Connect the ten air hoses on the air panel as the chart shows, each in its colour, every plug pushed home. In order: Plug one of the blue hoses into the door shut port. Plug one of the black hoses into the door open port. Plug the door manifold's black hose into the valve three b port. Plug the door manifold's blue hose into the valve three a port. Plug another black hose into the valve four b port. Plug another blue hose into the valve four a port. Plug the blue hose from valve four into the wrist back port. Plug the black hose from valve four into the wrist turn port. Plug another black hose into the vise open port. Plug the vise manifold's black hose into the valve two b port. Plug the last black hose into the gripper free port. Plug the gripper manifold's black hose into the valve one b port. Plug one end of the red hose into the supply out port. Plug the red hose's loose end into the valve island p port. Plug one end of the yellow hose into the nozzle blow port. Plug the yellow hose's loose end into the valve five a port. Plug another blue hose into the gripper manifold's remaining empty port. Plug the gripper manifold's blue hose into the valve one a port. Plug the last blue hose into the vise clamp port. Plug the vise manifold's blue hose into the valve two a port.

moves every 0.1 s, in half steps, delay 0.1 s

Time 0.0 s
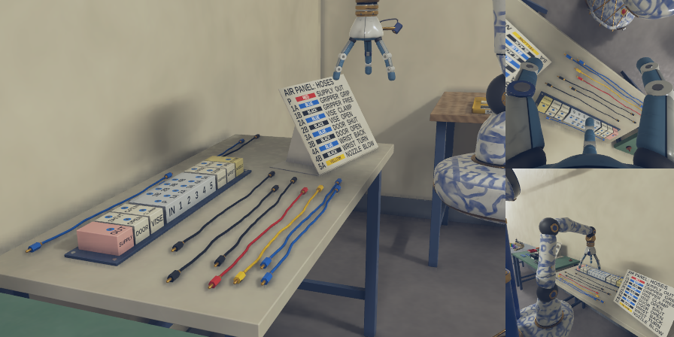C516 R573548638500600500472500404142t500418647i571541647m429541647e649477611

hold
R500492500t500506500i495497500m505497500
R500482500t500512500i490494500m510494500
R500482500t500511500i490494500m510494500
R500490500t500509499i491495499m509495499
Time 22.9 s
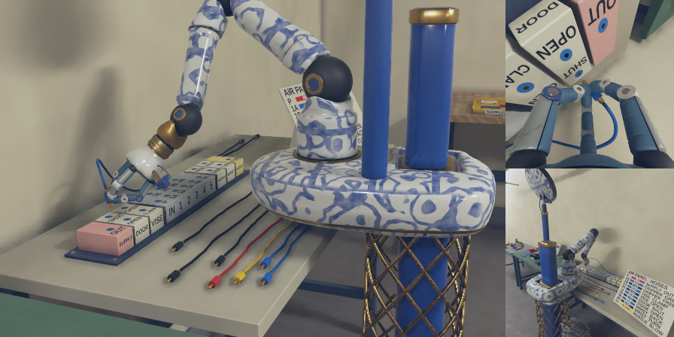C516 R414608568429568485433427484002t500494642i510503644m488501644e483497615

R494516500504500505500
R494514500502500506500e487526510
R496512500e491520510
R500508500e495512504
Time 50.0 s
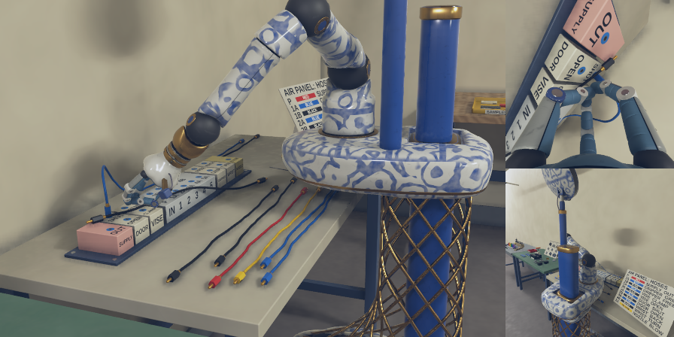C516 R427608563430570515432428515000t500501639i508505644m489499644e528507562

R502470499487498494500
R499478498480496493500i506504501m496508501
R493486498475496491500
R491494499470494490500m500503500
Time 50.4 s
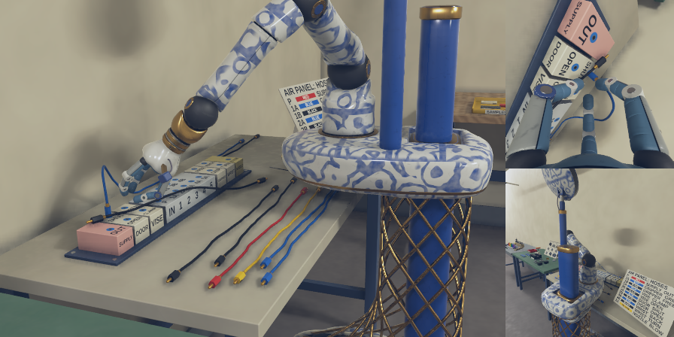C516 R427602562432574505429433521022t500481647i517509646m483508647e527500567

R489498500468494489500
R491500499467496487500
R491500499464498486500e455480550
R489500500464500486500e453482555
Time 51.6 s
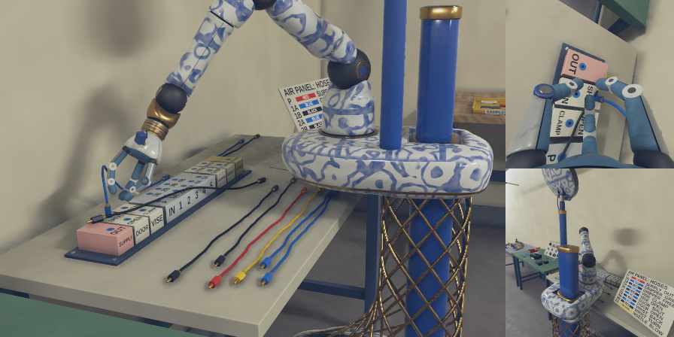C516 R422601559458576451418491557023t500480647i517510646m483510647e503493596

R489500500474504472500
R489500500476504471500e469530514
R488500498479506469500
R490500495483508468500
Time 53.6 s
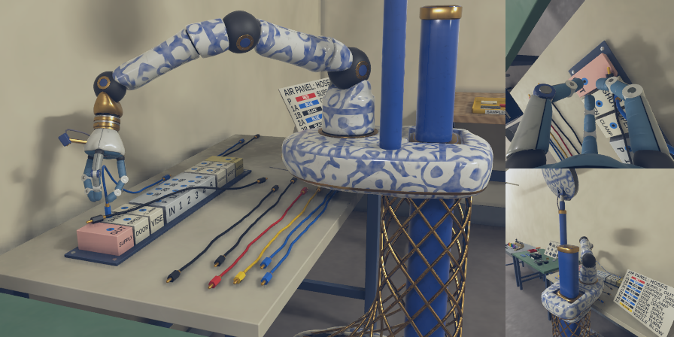C516 R411601555493590458503543590023t500480647i517510646m483510647e491517591

R490498495510528492500
R490500495510530492500
R492502497509530494500
R491504499507526497500
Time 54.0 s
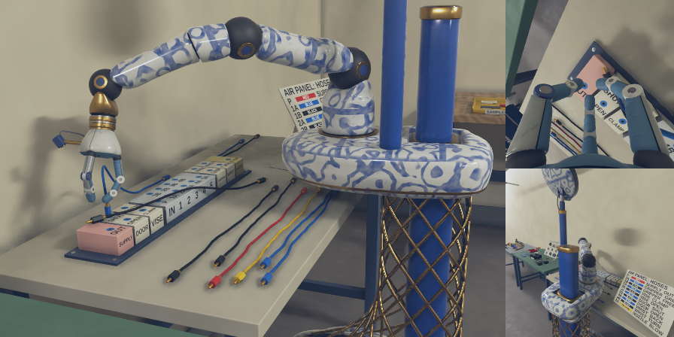C516 R408601554490594466525535590023t500480647i517510646m483510647e492520588

R489510504506520498500
R485518510504514499500
R484522515502510499500
R487522516
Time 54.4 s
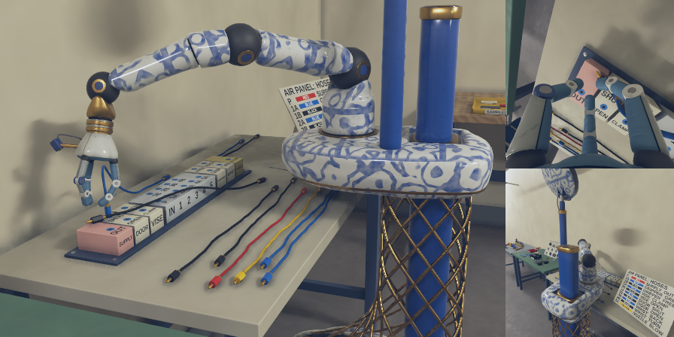C516 R406604556488595471538531587023t500480647i517510646m483510647e491524587

R493514509
R498506505
hold
hold
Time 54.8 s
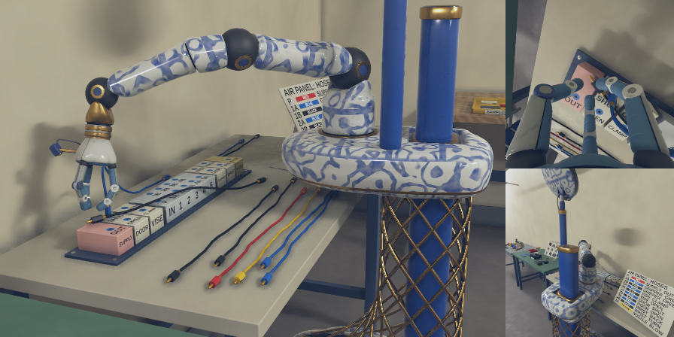C516 R404607558487595472539531587023t500480647i517510646m483510647e490526588

hold
R503516501498500501500e504506494
R506532504494500502500e505504491
R508532499
R512522493
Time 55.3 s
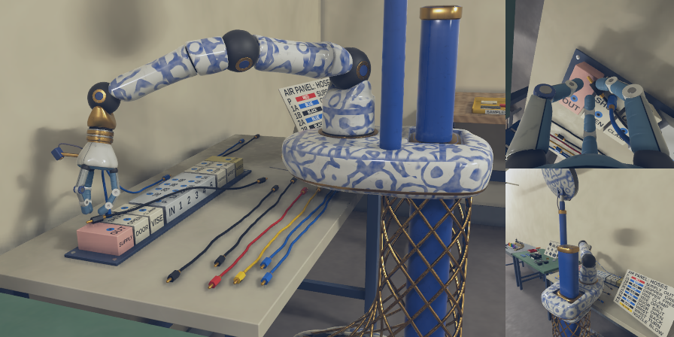C516 R405610558487594470539533586023t500480647i517510646m483510647e490527587

R519510484
R525502475
R528500474499500503500
R531500475
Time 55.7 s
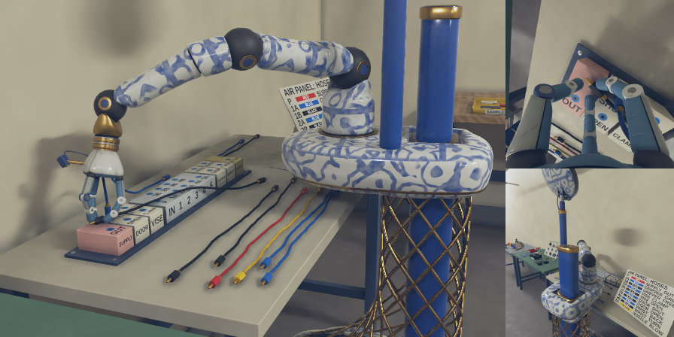C516 R409613555486594469539534586023t500480647i517510646m483510647e493526584

R532498479496502501500
R534498482494504502500
R535498484494504502500
R534498487493504503500
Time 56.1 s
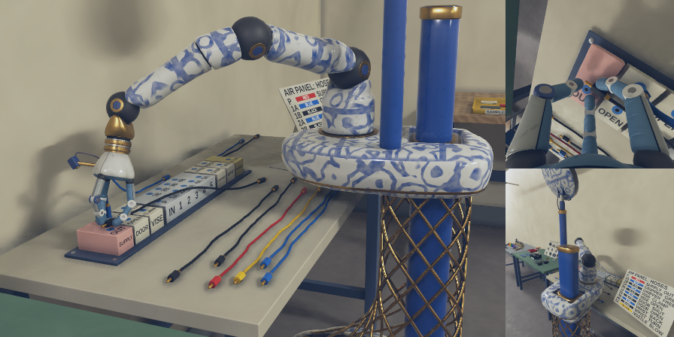C516 R415613550484593466540537584023t500480647i517510646m483510647e498519580

R527498492489504504500
R517498500484506508500
R509498505481508512500
R503498507479506512500e493476526
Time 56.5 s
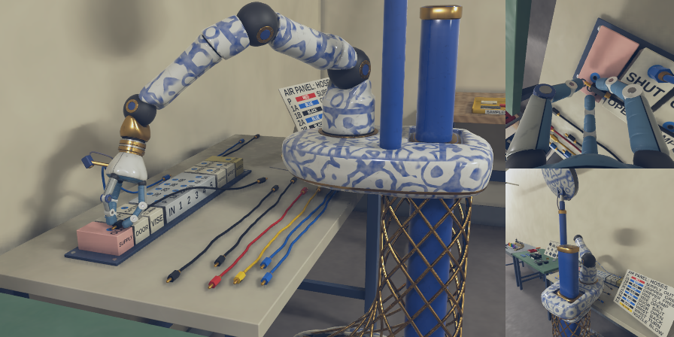C516 R421613547478589459541546579023t500480647i517510646m483510647e501511581

R501498508478506511500e488482530
R500498506478506511500
R501498508477508511500
R500498506477506511500
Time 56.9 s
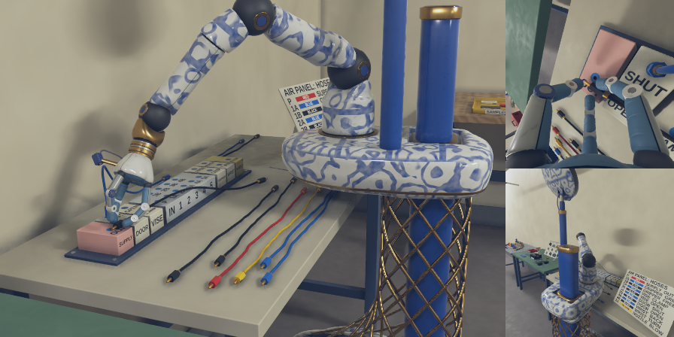C516 R421612548468579447540562568023t500480647i517510646m483510647e499506587

R500498504486504508500
hold
hold
hold
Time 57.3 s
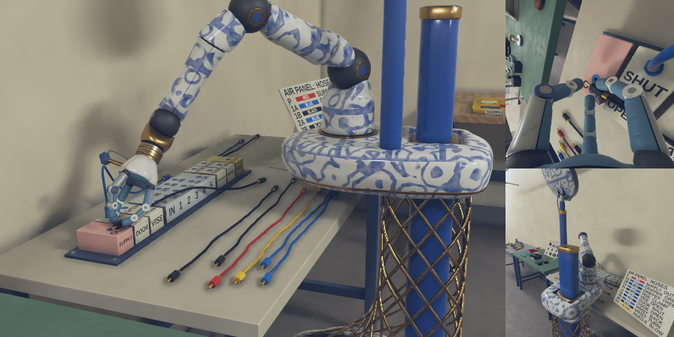C516 R421612549462571440538571559023t500480647i517510646m483510647e497506591

R501500502500496500500
R501498502500492500500
R501498504500490500500
R500498504500490500500
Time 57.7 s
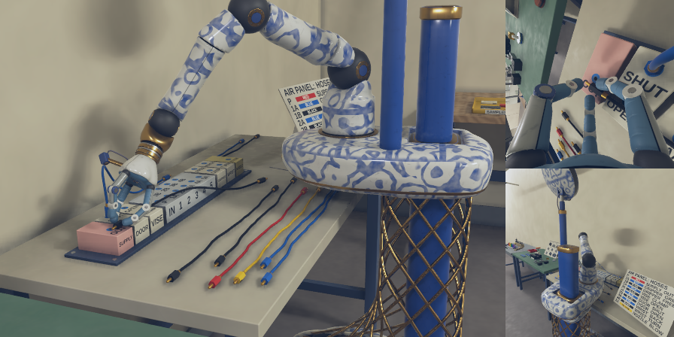C516 R421612549464571439536571561023t500480647i517510646m483510647e497506591

R499498503500490500500
R501498502500490500500
R501498502500490500500
R501498502500492500500
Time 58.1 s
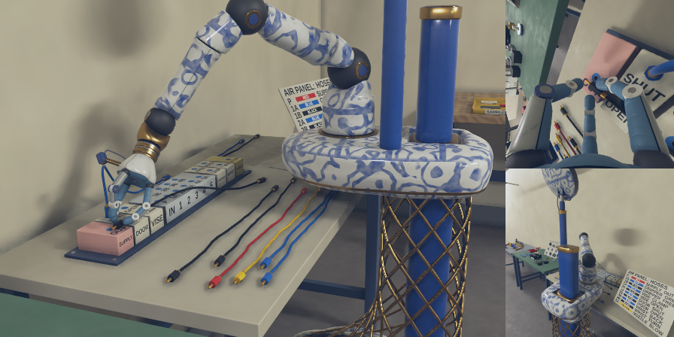C516 R421611550468571437532571563023t500480647i517510646m483510647e495507593

R499500503500492500500
R499500503500492500500
R501504502500492500500
R501508502498494501500
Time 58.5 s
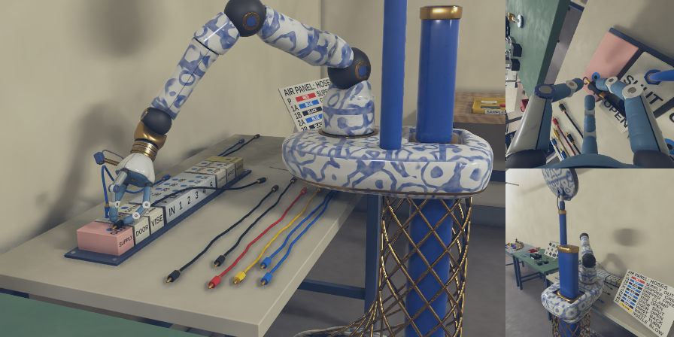C516 R421611550472571435528571565023t500480647i517510646m483510647e494508594

R501514502
R500516500
R500512500
hold
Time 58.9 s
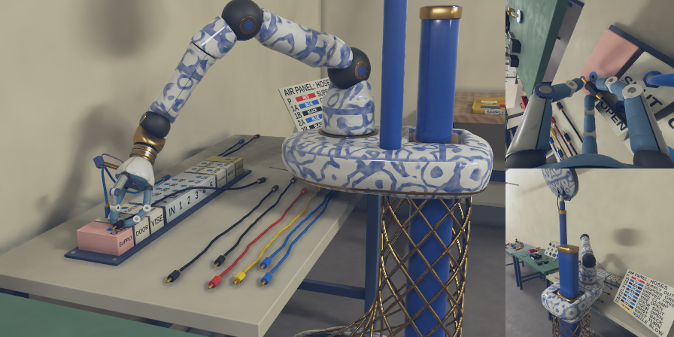C516 R421614550474570434526571565022t500480647i517509646m483509646e493510594

Ri500503501
Rm500504501
Rt500503500i498502501m502502501
R499506498t500505500i496500501m504501501
R499508498t500505500m504500501
Rt500505500i496500501m504500501
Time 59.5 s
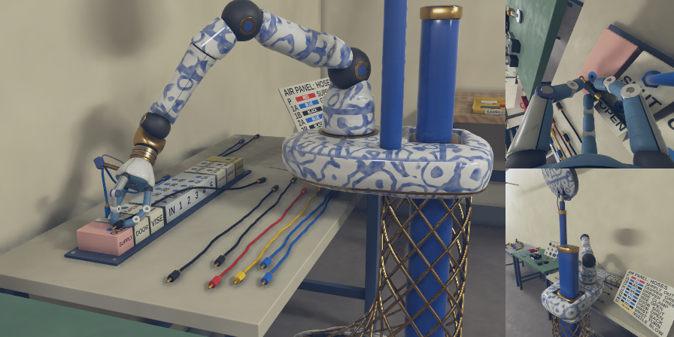C516 R421614551474570434525571565018t500483647i515506646m484506646e492510594

Rt500502499i496501499m504501499
Rt500508495i488496493m512497493
Rt500515491i480492487m521492487
Rt500517489i475490483m525490483
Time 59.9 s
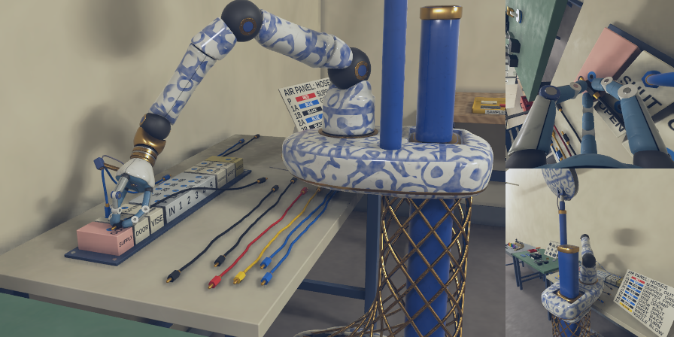C516 R421615551474570434525571565011t500488646i513504646m486504646e492511594

Rt500516490i475491483m525490483
R500502500t500512493i478493486m522493486
R500500500t500513492i477492485m522492485
R500498500t500513492i476491484m523491484
R501492502t500513492i476491483m524491483
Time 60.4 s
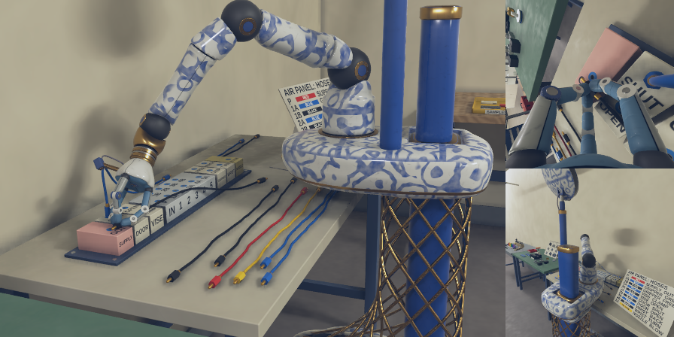C516 R421614550474570434525571565003t500493642i511502644m489502644e492511594

R501478502
R502464499503498501500
R504462499504496505500
R506464498507496506500e522472489
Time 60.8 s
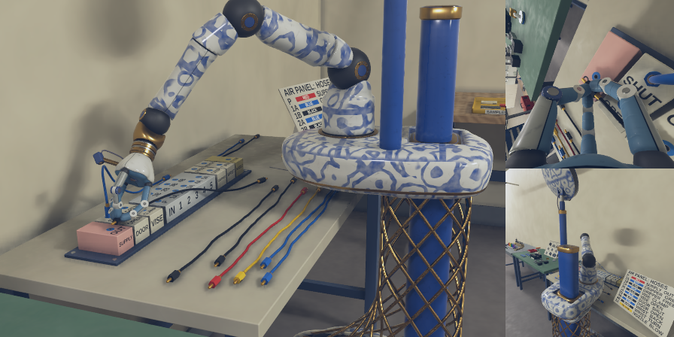C516 R421610550474571434525571566003t500494642i511502644m489502644e494507594

R504476499504496505500
hold
hold
hold
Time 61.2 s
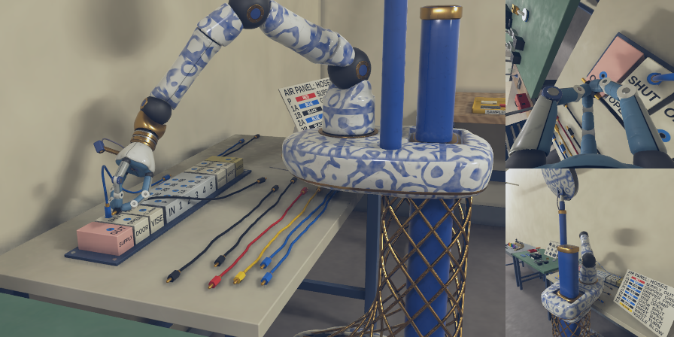C516 R422605550473571435521570568003t500495641i511502644m489502644e497503593

hold
hold
R502500499
hold
R500500500
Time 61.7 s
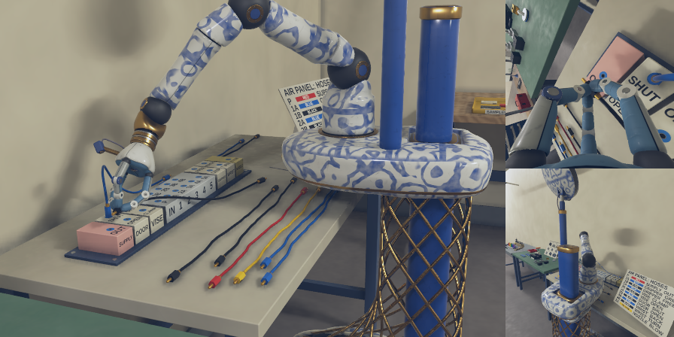C516 R422605550473571435521570568003t500495641i511502644m489502644e497503593

hold
R500500500
R504496499504496505500
R512492497512490515500
R518490497520486522500
R522492496522484524500
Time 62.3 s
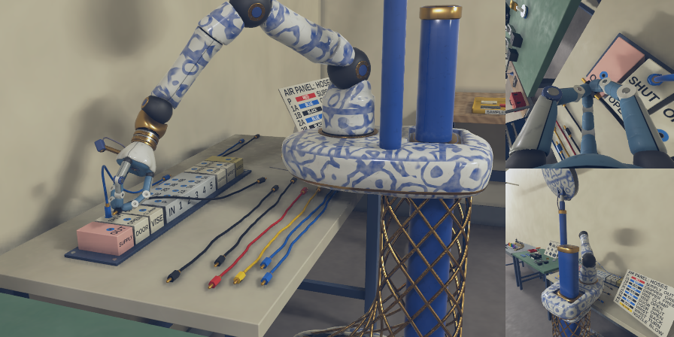C516 R423605550472572437515568572003t500495641i511502644m489502644e498502592

R520494496525482525500
R520494496525482525500
R522496496524482523500
R522496496524482523500
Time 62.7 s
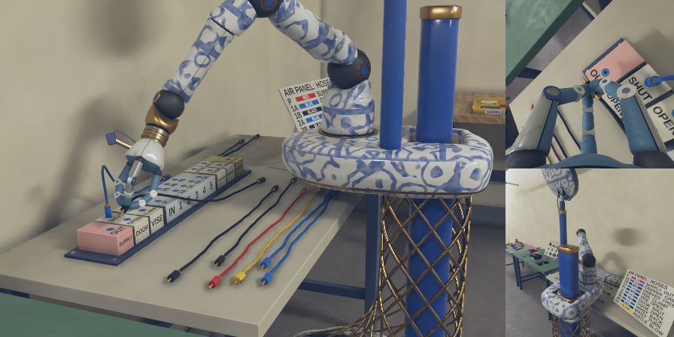C516 R427604549465577446493555583002t500495641i511502644m489502644e505497589

R522496496526482522500e537488473
R520494496528480521500e538488472
R521494494527480519500e537490475
R519496495525482520500
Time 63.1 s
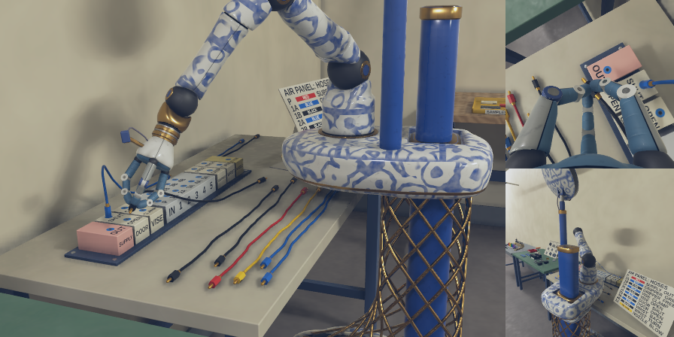C516 R432603548459580456473536589002t500495641i511502644m489502644e513493583

R521496494527482519500
R522496496529480519500
R520494496528480517500
R521496498528480517500
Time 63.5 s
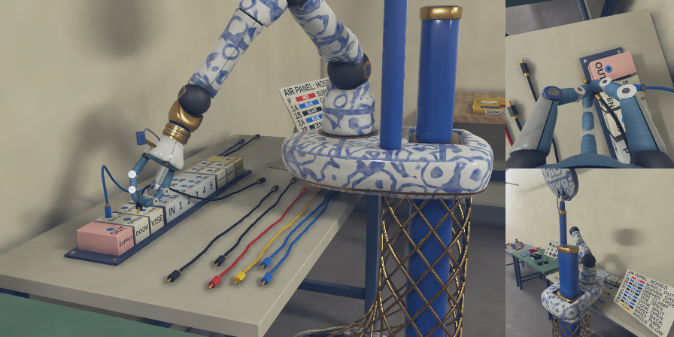C516 R436602548453581465456513589002t500496641i511502644m489502644e521492578

R518496502528480517500
R517498504530482516500
R513498510530482516500
R510498513530480516500
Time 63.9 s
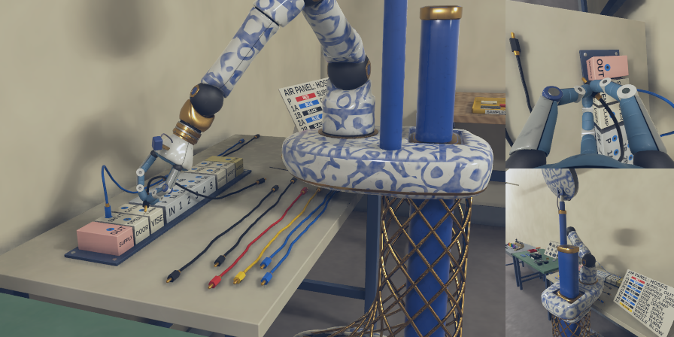C516 R440601548447581475443488582002t500496641i511502644m489502644e529492573

R508500516529482514500
R509500518531482514500
R509500518530482512500
R507500519530482512500
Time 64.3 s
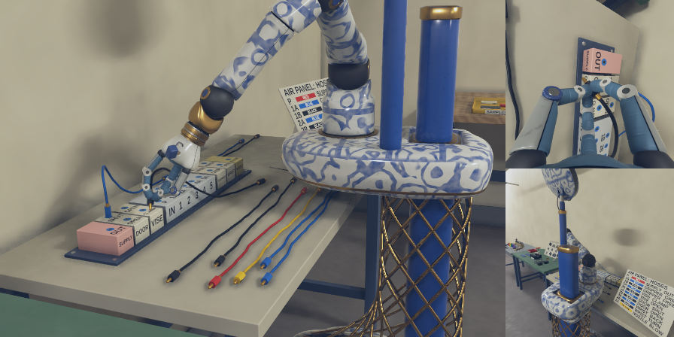C516 R442601552441579485435464567002t500496641i511502644m489502644e538495566

R502500516532482511500
R498502516534482510500
R494502517532482511500
R491502516532482511500
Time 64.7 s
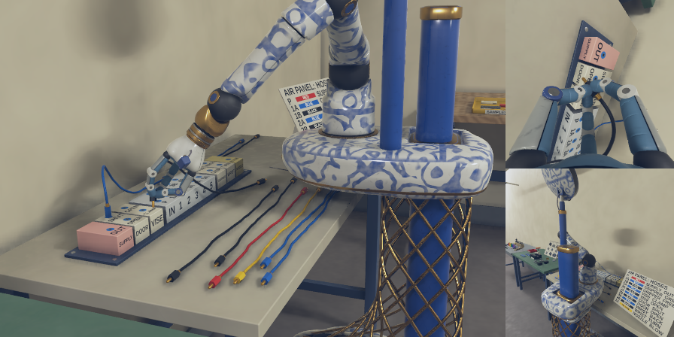C516 R442601556436577495431445547002t500496641i511502644m489502644e543499562

R491502514533484508500
R487504516533484507500
R479508517528486506500
R473516513521490505500
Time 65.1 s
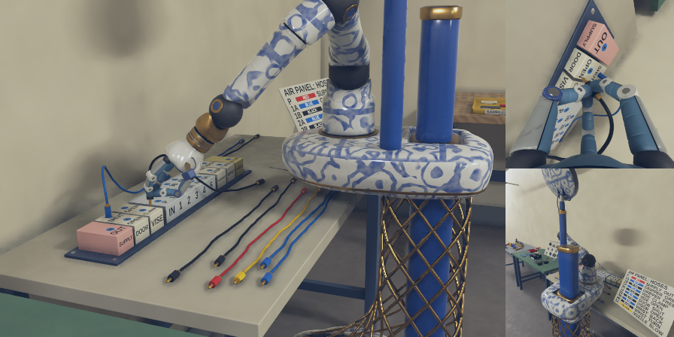C516 R440602559431572505430432522002t500496641i511502644m488502644e542501561

R463520510516492502500
R457520511509496501500e467530493
R456516509e470530495
R465510503e469516504
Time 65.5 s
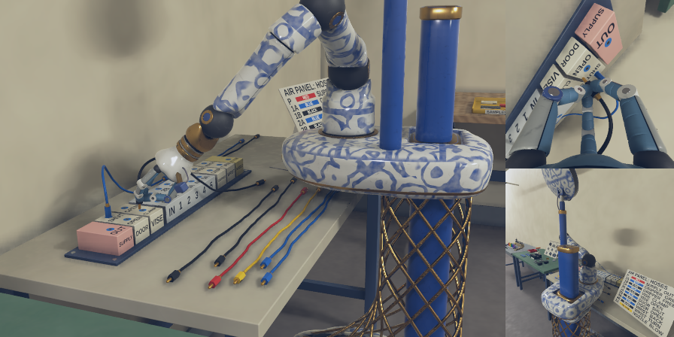C516 R432606562429570510431428509002t500496641i511502644m488502644e535505560

R475506503e475506508
Re490504502
R497500499e497502499
Re500500500
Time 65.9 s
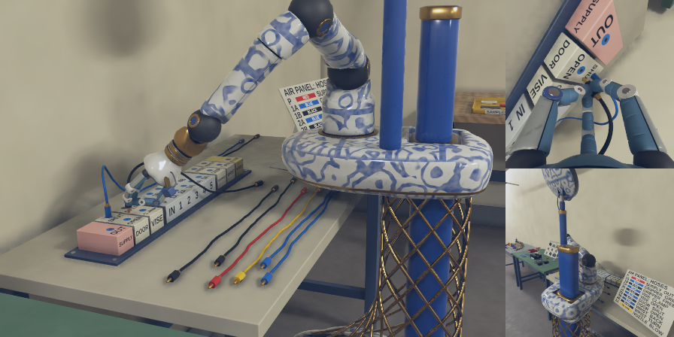C516 R426608563429570510431428509002t500496641i511502644m488502644e530508561

Re500500500
Re502500499
Re502500499
Re500500500
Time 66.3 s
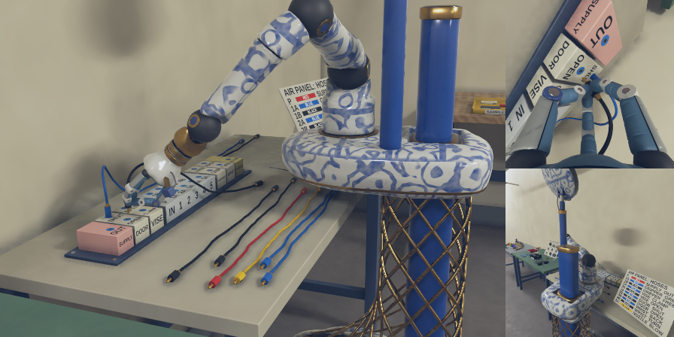C516 R426608563429570510431428509002t500496641i511502644m488502644e530508561

Re500498500
Re500498500
R499502498
R497506497503500501500
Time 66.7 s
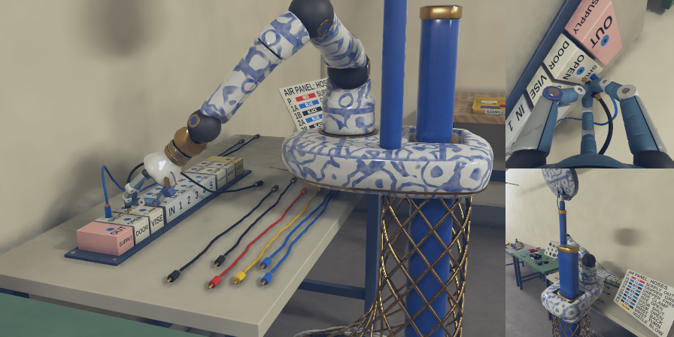C516 R426608563429570509431428509002t500496641i511502644m488502644e530508561

R497510497505500502500
R496512495505500502500
R497510497
R499506498
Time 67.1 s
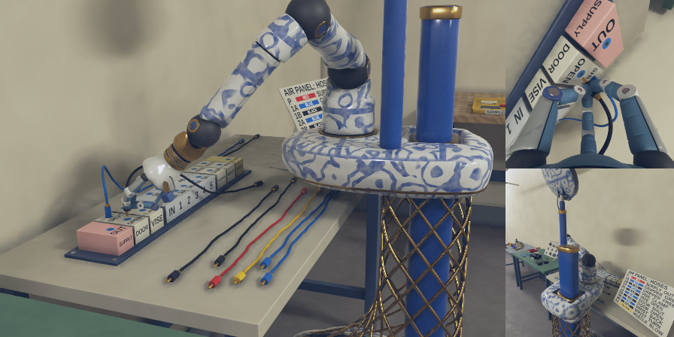C516 R425610562428569511432427507002t500496641i511502644m488502644e528509561

R500506500
R500506500
R500508500
R501508502
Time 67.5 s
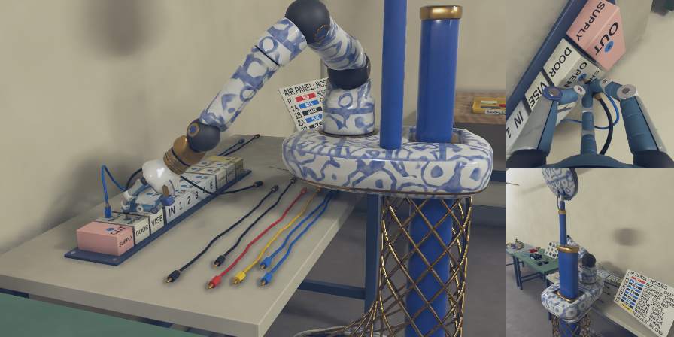C516 R425611562428568512432427507002t500496641i511502644m488502644e528511560

R501508502
hold
hold
Rt500512492i473488479m528489479
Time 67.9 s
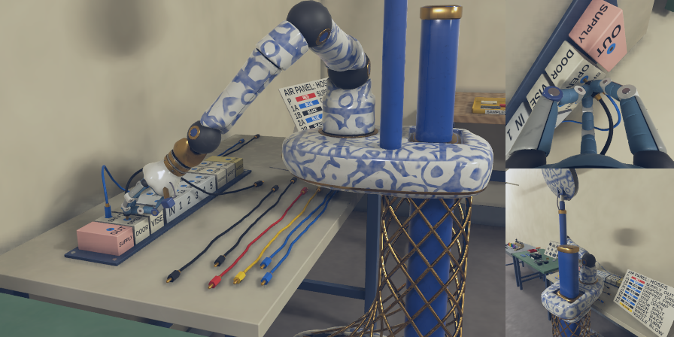C516 R425612561428568511432427507002t500496640i511503644m488502644e528512559

R498506501500500496500t500514491i471487477m530487476
R498510501501500491500t500514490i470486475m530487475
R498510501499500487500m531487475
R500510500497500488500
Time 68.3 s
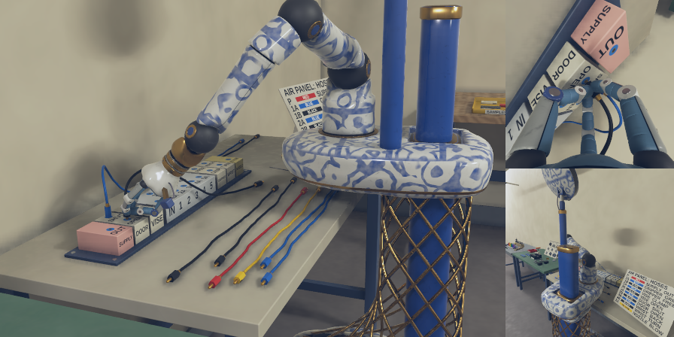C516 R425613562430571512429429507001t500497640i510504644m488502645e524510563

R501512502497500488500
R503516501499500487500
R503516501499500486500
R500518500499498487500t500510493m531486474
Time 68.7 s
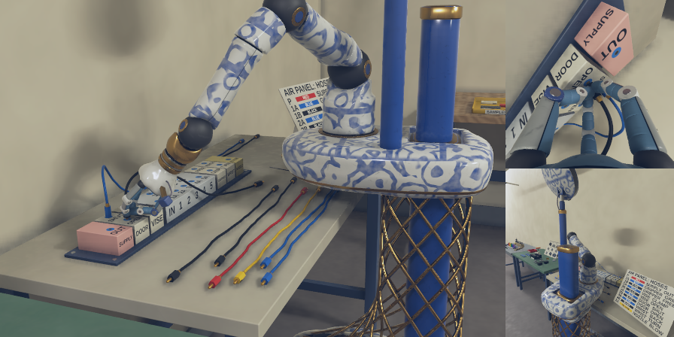C516 R425614561436576511425435508000t500500638i510506644m488503645e516505571

R503520501
R503520501
hold
hold
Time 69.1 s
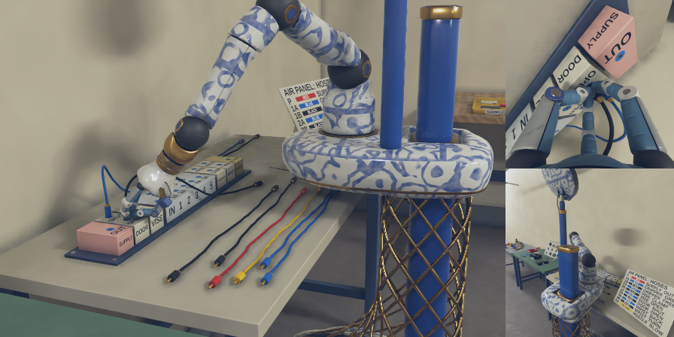C516 R425615561438578511423437507001t500501638i510506645m488503645e512504574

R501514497
R502514495
hold
R501516497
R501516497499500496500
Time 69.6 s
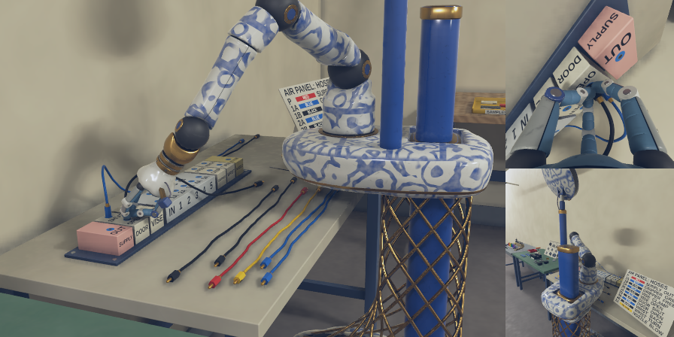C516 R425615561438578511423437507001t500501637i510506644m488503645e512505574

R501516497
hold
hold
R501510497t500506496i474484478m529487477
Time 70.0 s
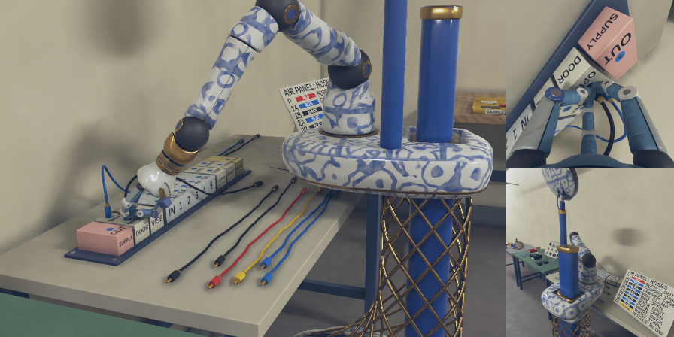C516 R425615561438578511423437508001t500501637i510506644m488503645e512505574

R503502497t500496502i486491490m517494489
R503494497t500484508i501500500m501503499
R506486498t500480509i507504502m495507501
R514476497i508506503m494508502
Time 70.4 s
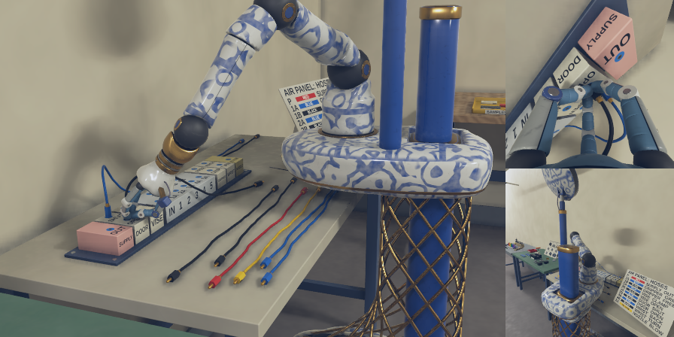C516 R426615561439578511422438508006t500492642i511505644m487504645e512504575

R522474496m495507502
R536476494i503502501m498503501
R550476496t500499500m500501500
R562476504499500496500m501499500e545462500
